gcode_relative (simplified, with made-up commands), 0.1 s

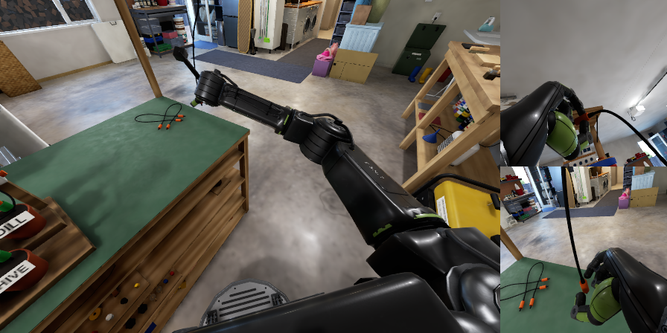R 701 41 206, 51 55 -66, 77 -63 7, 15, tips 18 26 107, 17 68 108, 6 43 74, -10 41 66, -22 39 59. L 712 102 669, 100 -1 -1, -1 0 -100, 0, tips 18 -35 106, 19 -57 108, 7 -45 63, -10 -43 56, -22 -42 51. Base. Camera 101 -16 490, 65 -14 -74, -21 -98 0

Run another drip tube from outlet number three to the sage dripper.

T1 G91 G1 X0.0 Y0.0 Z0.0 A0.0 B0.0 C0.0 S10.7
T1 M100 (index) 1.5 -2.5 0.0
T2 G91 G1 X0.0 Y0.0 Z0.0 A0.0 B0.0 C0.0 S0.0
